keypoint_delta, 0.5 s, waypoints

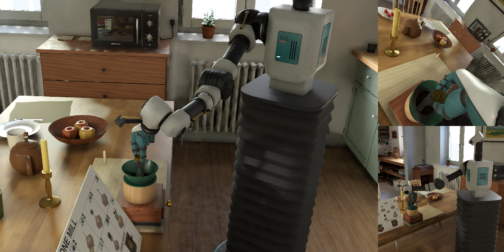R -129 664 1217, -1 100 0, -38 0 92, 25, tips 13 26 124, 23 67 125, 6 66 125, -10 42 56, -22 41 51. Base. Camera 902, 2 41 91, 100 -4 0

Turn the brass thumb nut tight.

R498499501495499512509499485t503509498i500497499m500497499r500501499l501499501 B500500500
